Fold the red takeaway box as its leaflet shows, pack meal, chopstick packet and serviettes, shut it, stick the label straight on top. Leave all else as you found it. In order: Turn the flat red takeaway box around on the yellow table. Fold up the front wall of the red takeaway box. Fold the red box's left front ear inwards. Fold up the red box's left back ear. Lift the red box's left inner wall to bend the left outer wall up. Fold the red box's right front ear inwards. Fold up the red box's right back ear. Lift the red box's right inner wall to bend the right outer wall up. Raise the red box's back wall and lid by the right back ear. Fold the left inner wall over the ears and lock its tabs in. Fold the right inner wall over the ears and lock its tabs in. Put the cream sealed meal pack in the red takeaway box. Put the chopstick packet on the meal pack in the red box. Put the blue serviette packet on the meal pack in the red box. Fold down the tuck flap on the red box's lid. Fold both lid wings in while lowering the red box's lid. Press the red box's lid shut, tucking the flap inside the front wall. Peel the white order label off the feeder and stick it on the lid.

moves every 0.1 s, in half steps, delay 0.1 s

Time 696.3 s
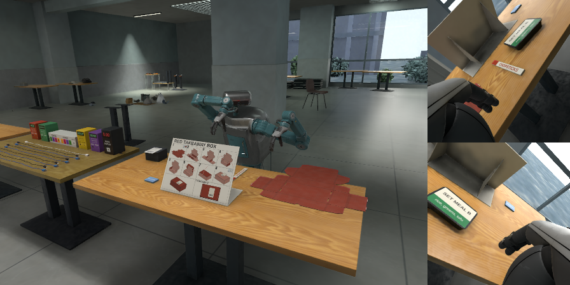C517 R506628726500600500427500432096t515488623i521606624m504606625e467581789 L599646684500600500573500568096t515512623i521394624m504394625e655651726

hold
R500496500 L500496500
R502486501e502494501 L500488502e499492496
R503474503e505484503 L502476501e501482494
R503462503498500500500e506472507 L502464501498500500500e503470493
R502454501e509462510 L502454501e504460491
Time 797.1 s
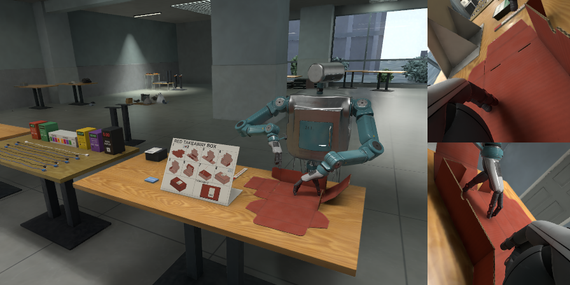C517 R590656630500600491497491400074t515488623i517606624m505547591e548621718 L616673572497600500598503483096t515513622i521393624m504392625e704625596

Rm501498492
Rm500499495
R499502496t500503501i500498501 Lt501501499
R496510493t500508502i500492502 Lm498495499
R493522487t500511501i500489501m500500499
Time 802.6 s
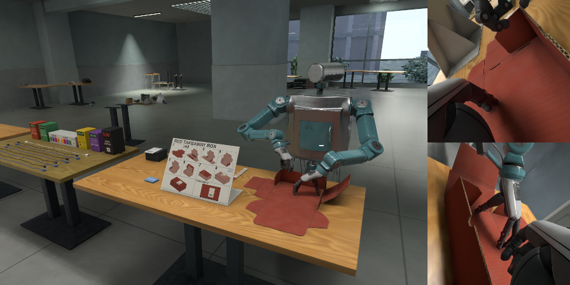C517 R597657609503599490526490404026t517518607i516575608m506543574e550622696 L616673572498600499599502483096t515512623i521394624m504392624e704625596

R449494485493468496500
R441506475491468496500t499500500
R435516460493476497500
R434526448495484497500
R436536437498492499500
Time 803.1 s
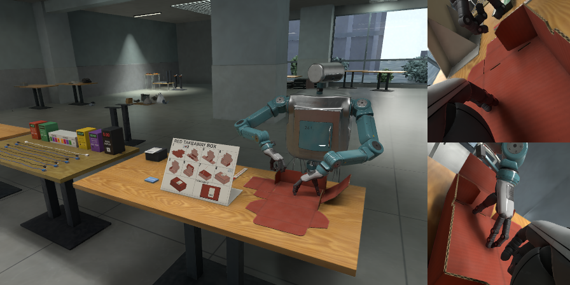C517 R583657602508599485548483414025t516519606i516575608m506543574e545615698 L616673572498600499599502483096t515512623i521394624m504392624e704625595

R432540432
R425540438
R419538445
R415536452
R418534458
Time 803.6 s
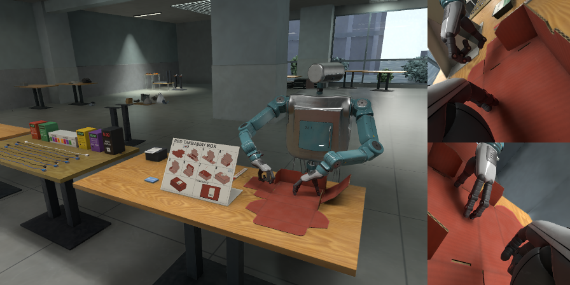C517 R564667587510598485550482415025t516519606i516575608m506543574e550617685 L616673572498600499599502483096t515512623i521394624m504392624e704625595

R435526470
R456518480
R475512490
hold
hold
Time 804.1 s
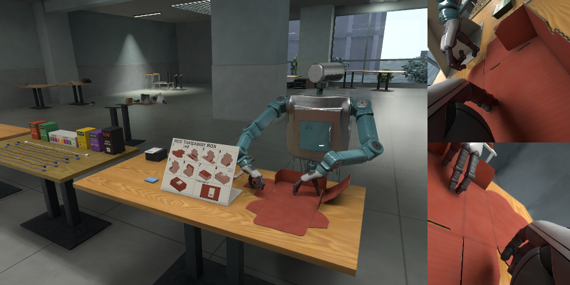C517 R552671581510598485550482415025t516519606i516575608m506543574e557615672 L616673572498600499599502483096t515512623i521394624m505392624e704625595

hold
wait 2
R500504500
hold
hold
R500502498
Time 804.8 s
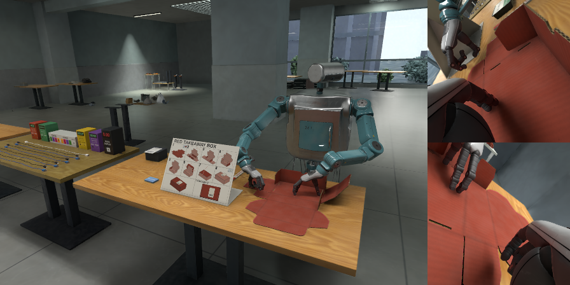C517 R552671581509598485550482415025t516519606i516575608m506543574e557615672 L616673572498600499599502483096t515512623i521394624m505392624e704625596

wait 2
R500508498
R500514498
R500520498
R501524498500498500500
R503524495
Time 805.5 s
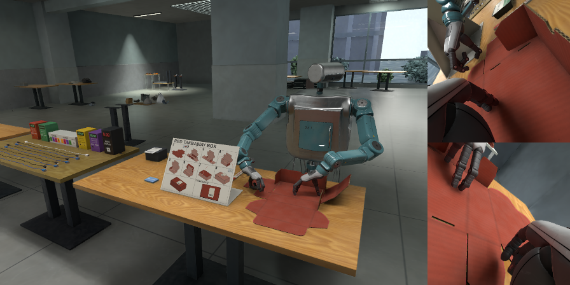C517 R552674581509598485550482415025t516519606i516575608m506543574e558616672 L616673572498600499599502483096t515512623i521394624m505392624e704625596

R508518492
R510510489
R512506491
R514506490
R514504490t501500500
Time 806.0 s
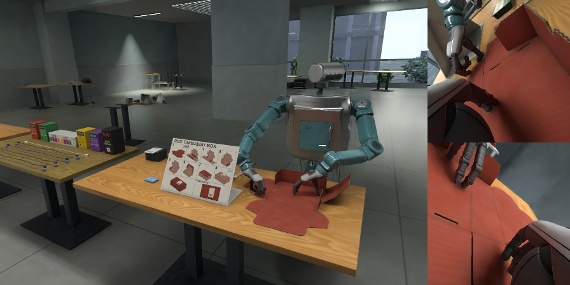C517 R554677580509598485550483415026t515518607i516575608m506543574e560617670 L615673572498600499599502483096t515512623i521394624m504393624e704625596

R514498490t502501500
R513492493t503501500
R511480493t504502499
R513472493t505503499
R518466490e485488508
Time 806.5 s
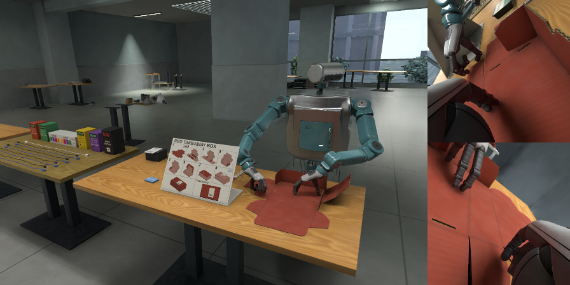C517 R555674579509598485551483416027t514517608i516575608m506543574e559617670 L616673572498600499599502483096t515513623i521394624m504393624e704625595

R523464486t505503498e487486505
R533462482t506504498e490488500
R540462478e495488497
R547470474
R553480471t505502499
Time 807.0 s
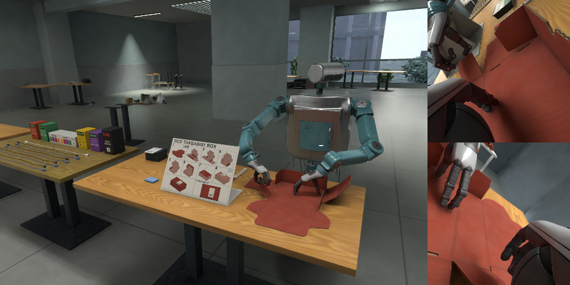C517 R560662576509598485551482416025t516519606i516575608m506543574e555613671 L616673572498600499599502483096t515514622i521394624m504394624e704625595

R557492470
R559502470
R557512470t503498502
R553522471t503496502
R547532474t501495502
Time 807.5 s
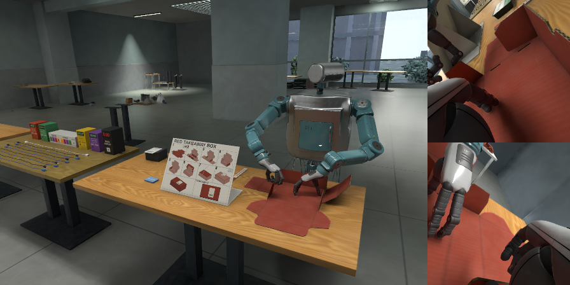C517 R574659569509598485551483416022t520522605i516575608m506543574e559611666 L616673572497600499599502483096t515514622i521394624m504393624e704625595

R543534473t499497501
R538536477t497498501
R532536480
R523538484t497500501
R518538488t498500500
